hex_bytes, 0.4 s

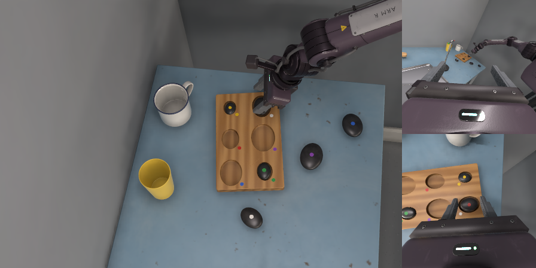R 9 1135 640, -45 89 9, 7 -7 100, 53. L 241 869 -178, -39 7 92, 85 -35 39, 110. Camera 1196, -11 89 43, 99 12 0

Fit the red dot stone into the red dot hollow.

7E28098348148007DA857800800800800800800000
